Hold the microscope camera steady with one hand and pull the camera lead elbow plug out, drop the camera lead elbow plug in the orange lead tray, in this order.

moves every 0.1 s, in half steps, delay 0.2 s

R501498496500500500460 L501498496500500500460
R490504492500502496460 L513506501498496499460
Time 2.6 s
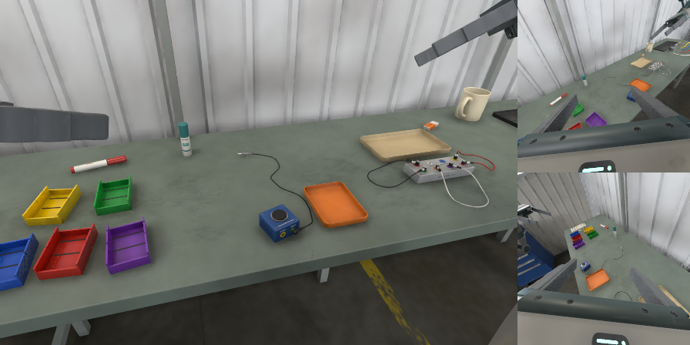C535 R584538402415553503525536590128e689558358 L450535324534543584593495465128e430578223

R472514484496504490473 L531516508494492500460
R445530472492508477500 L559532519487484499460
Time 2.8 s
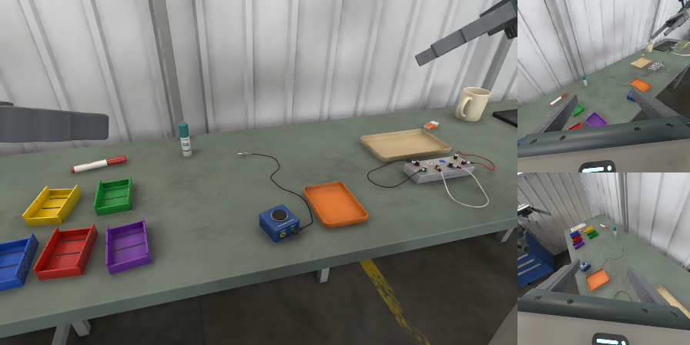C535 R583538402415553503526536590088e689558358 L451535324534543584594495465098e430578223

R420546462488512470500 L583546529480476501466
R404556453485514462500e466414568 L600556535477472499500
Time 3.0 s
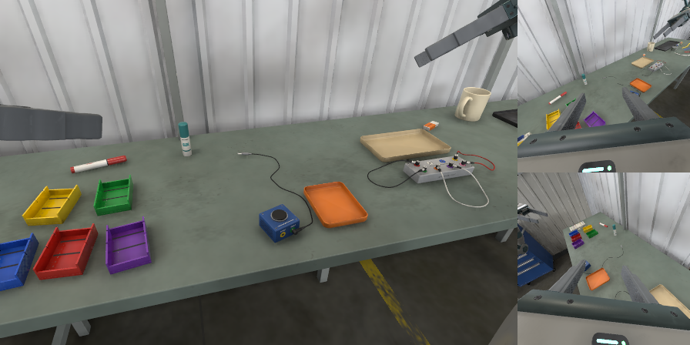C535 R580540400418557503529536588087e689555359 L454537325531545584595494468059e430578224

R400560449484514459500e445412594 L608562537474468500500
R399562447484514459500e422418615 L610562537475468499500
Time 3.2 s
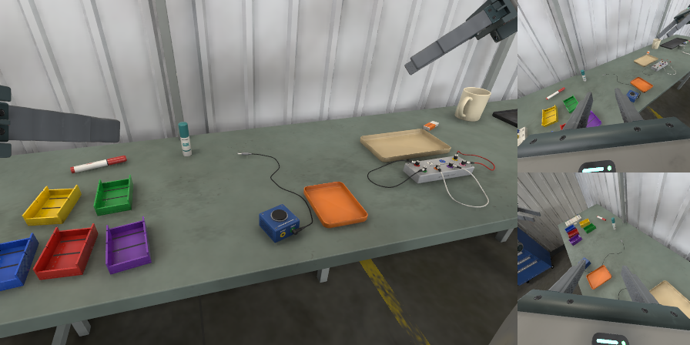C535 R573545397425565504536536586087e687548363 L462542328524551583597492476054e430577227

R399564447484516459500e394434637 L610564537474468500500
R402564448485516462500 L609564535475468499500
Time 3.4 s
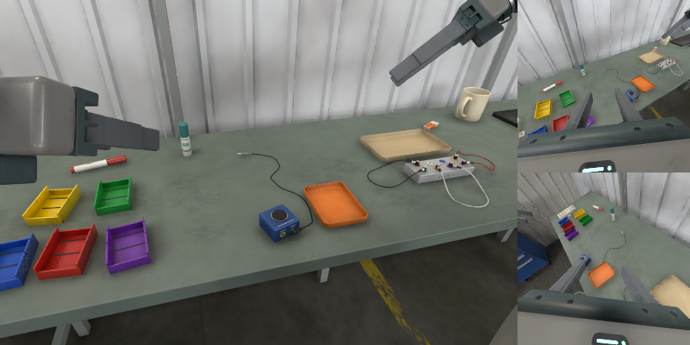C535 R564550393433574504544535582087e681540372 L471547332517557580599490486054e431575233

R404560449485516462500 L605562533475470499500e527454610
R410558451486514464500 L600560531477472499500e522432595
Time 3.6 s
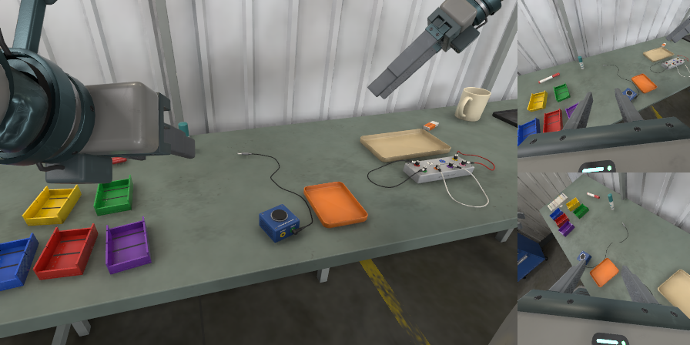C535 R556555389443582503552533579087e672536384 L480553335510563577599490496054e433572241

R415554453485514466500 L592556528478474500500e515408577
R421552456487512467500 L587556526478474500500e515396571
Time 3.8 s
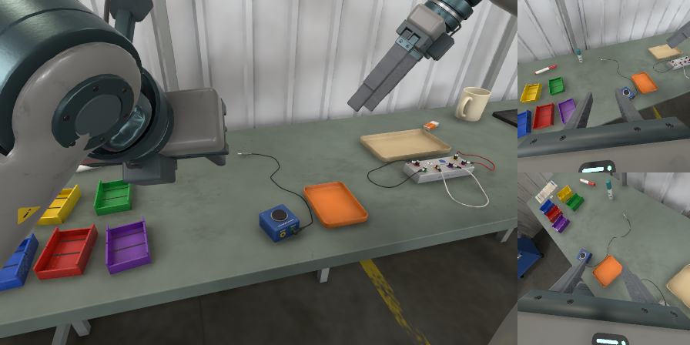C535 R549560385452588502558531575087e657536397 L488558338504568573599489505054e435568250

R420554453486514464500e278552599 L589558525479474498500e530398581
R415560449485514462500e277544575 L597566528477472499500e549402599
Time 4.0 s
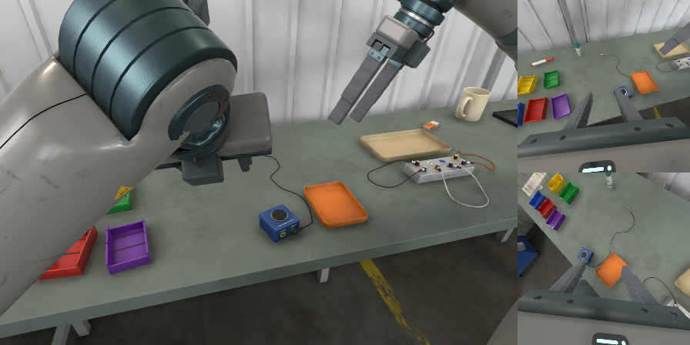C535 R542565382460592500564528572087e639541408 L495563341498572569599490513054e436559256

R411566447486514460500 L602572530475470499500
R409570447484514459500e304522532 L604578531473468498500e585408618
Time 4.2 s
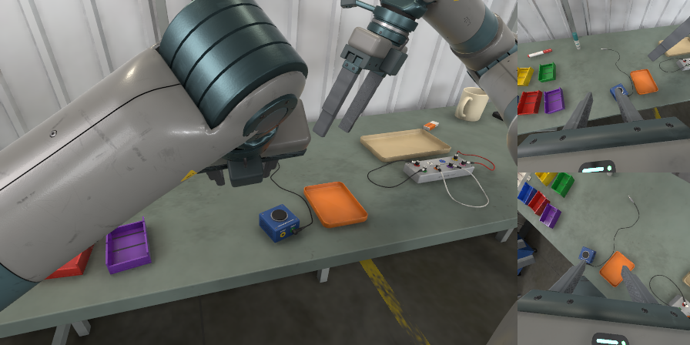C535 R535569378470595497569524568087e621545415 L502568343494576564597490521054e439551263

R414576446485516457500e329508514 L601582532473468498500e591400607
R418578446484516459500e350496503 L596584530475468499500e596402599
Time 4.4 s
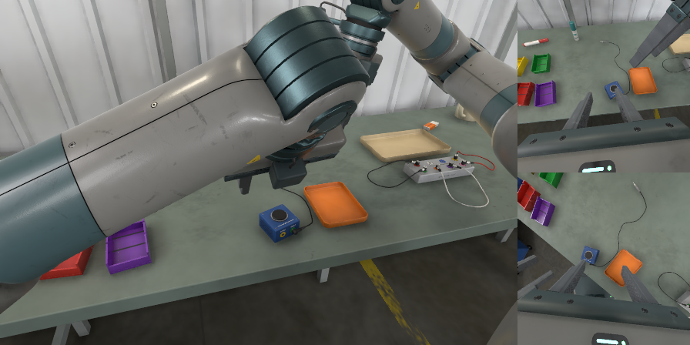C535 R528575374481598494574519564087e604548418 L511574346489581558595492530054e446545273

R431580451487514463500e379496497 L581586524477470499500e594450589
R443576458489512468500e402508493 L565582520479474498500e584496576
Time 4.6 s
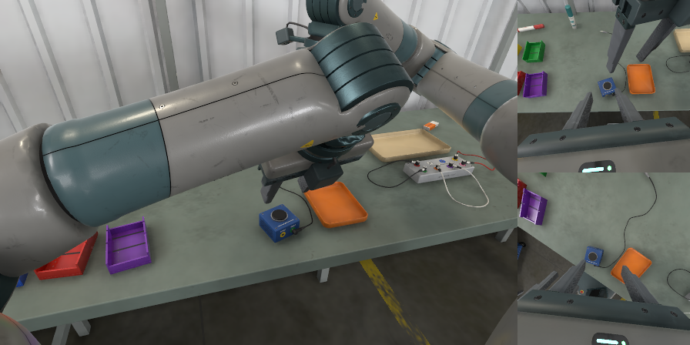C535 R521582370493599490579512560087e591548419 L519581349484585550592495539054e453536282

R462568470491510475500e432516492 L546574514483480500500e563522557
R478556479493508480500 L529560509487484499500e543528539
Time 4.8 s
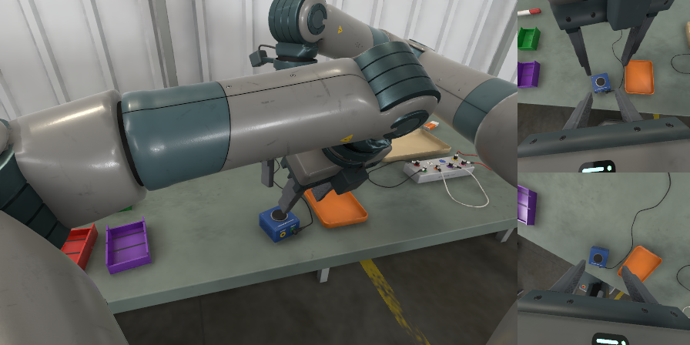C535 R516588366503599486582505557087e581547418 L525588351480588543588497547054e461534289

R493536486 L514540503492490499500
R498518493498504495500
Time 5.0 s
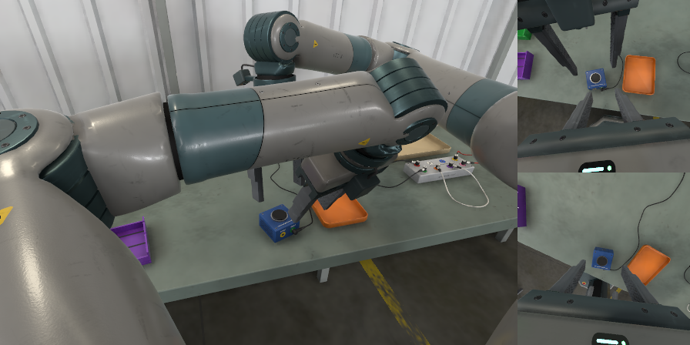C535 R513594365509598484584501555087e577549418 L527594352478590538586500552054e465536293

hold
hold
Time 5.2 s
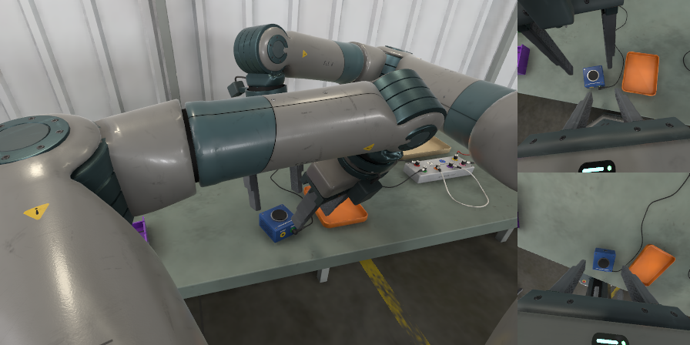C535 R513596364511598483584500554087e576550417 L528596352477591536584500553054e466537294

hold
hold
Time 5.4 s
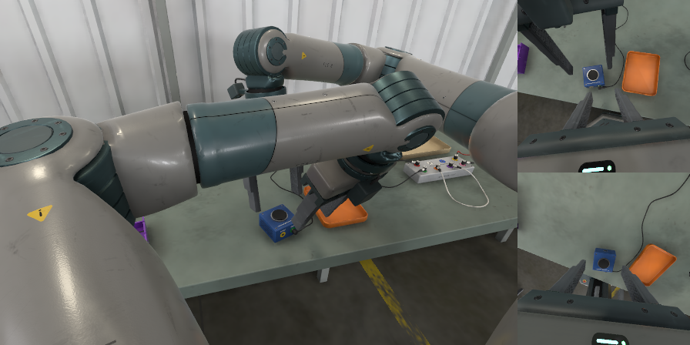C535 R513596364511598482585500553087e576550417 L528597352477591536585500553054e466537294

hold
R501498496 L501498496
R502496494 L502496494
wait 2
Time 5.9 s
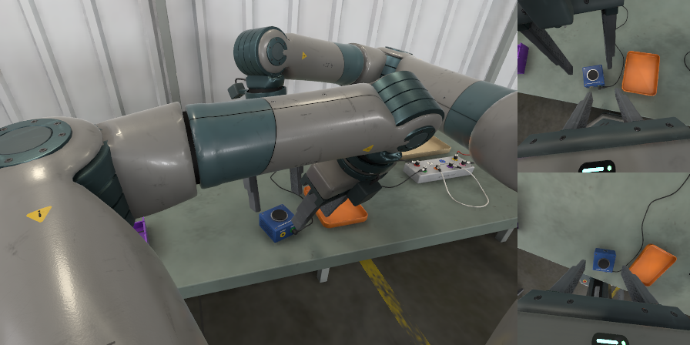C535 R513596364511598482585500553087e576550418 L528597352478591536585500553054e466537294

hold
R501510496 L500510500500500500494
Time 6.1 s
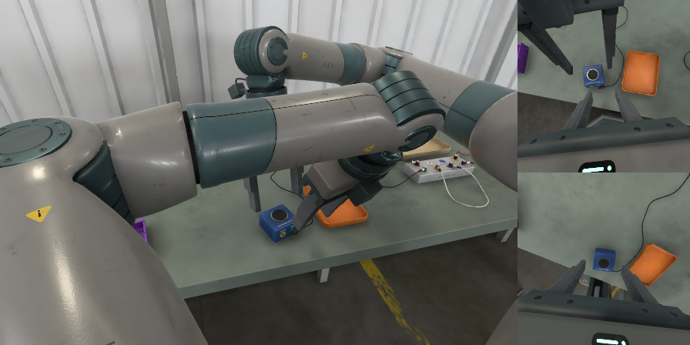C535 R513596364511598482585500553087e576550418 L528596352478591536585500553054e466537294

R502524494 L499526504
R502540494 L497542507
R505550493 L497552507
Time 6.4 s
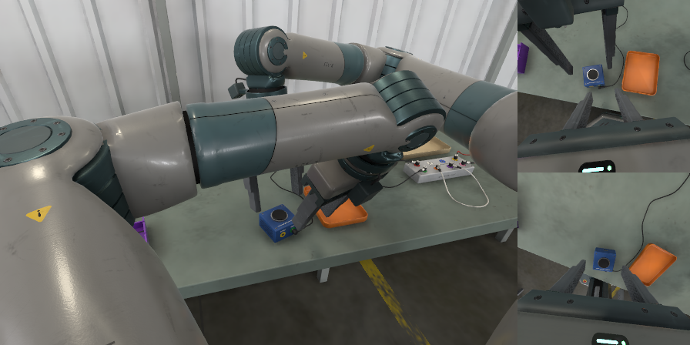C535 R513597364511598483585500553087e576551417 L528597352478591536585500553048e466538294

R504550495 L495554507
R505544493 L496550505
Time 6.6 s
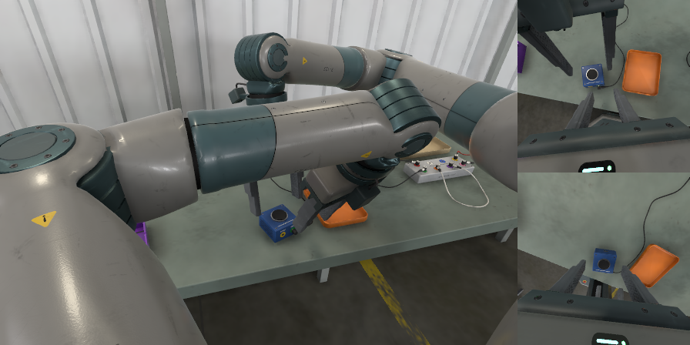C535 R513600363511598482585500553087e576553417 L528601353477591535585500553048e466541294

R502536494 L497542503
R502528494 L497534501
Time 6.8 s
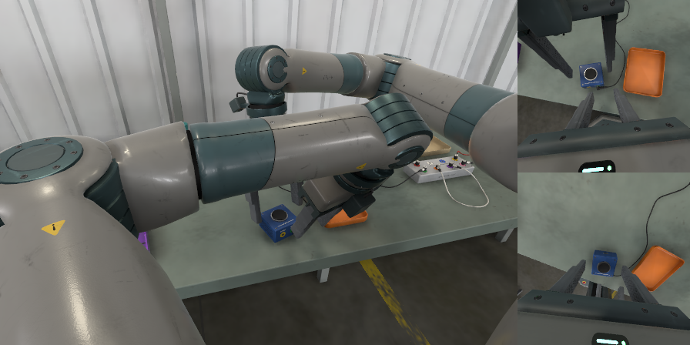C535 R514605363511598482585500553087e577555417 L527605354478591535585500553048e466543294

R502520494 L496520505
R501514496500500500480 L494510509
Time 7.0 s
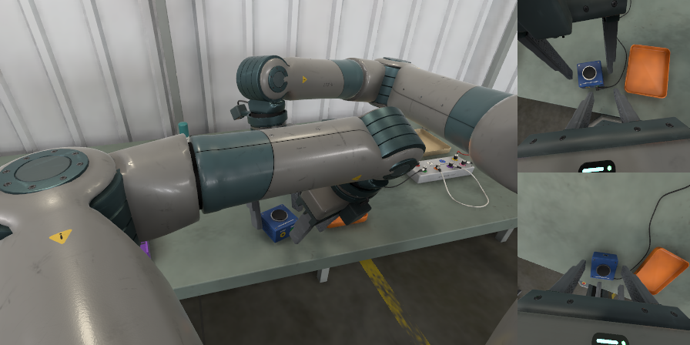C535 R514607363511598482585500553087e577557417 L527609354477591535585500553048e466545294

L492502510
L494498510
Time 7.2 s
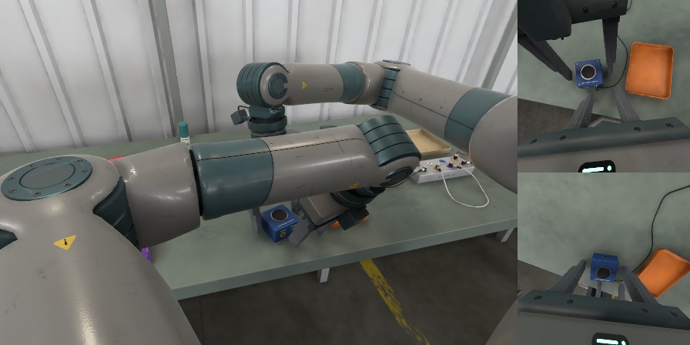C535 R514609363511598482585500553087e578557417 L527611355478591535585500553048e466546294

hold
hold
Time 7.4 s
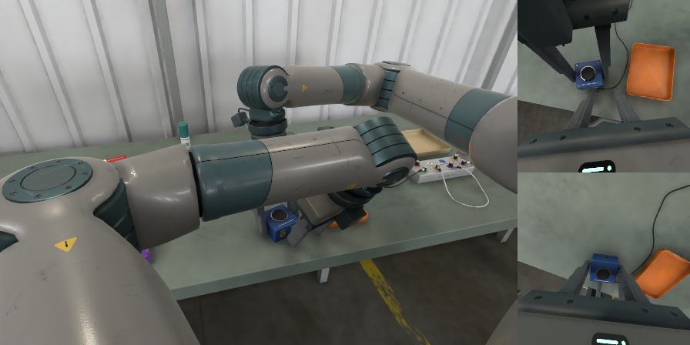C535 R514610363511598482585500553067e578558417 L526611356478591535585500553048e466546294

hold
R501498496500500500482
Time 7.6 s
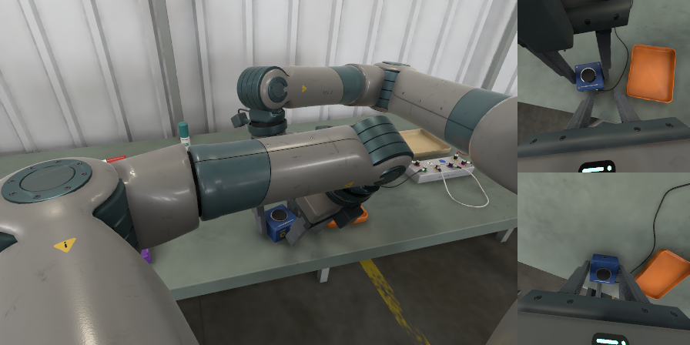C535 R514610363511598482585500553067e578558417 L526611357478591535585500553048e466546294

L499498497
hold
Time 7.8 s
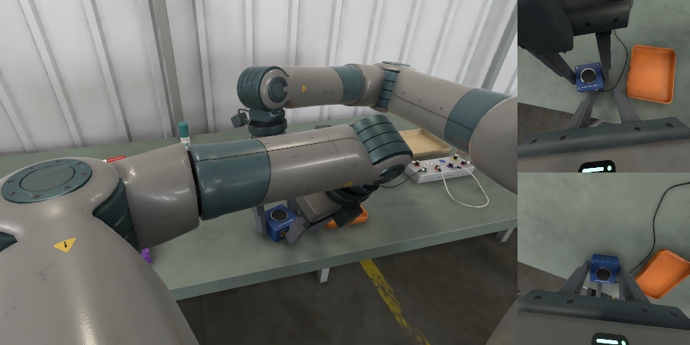C535 R514610363511598482585500553067e578558417 L526611357478591535585500553048e466546294

hold
hold
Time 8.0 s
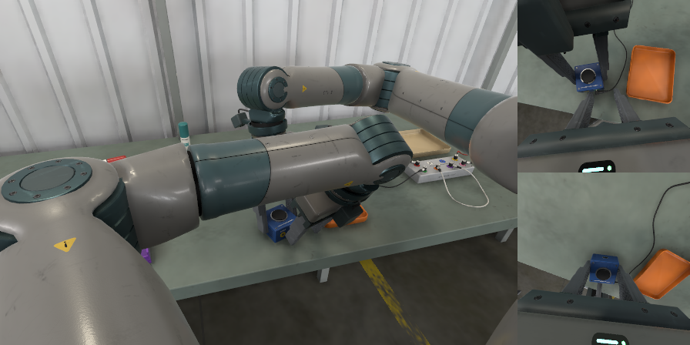C535 R514610362511598482585500553060e578558417 L526611357478591535585500553048e466546294

hold
L497498497502498501488
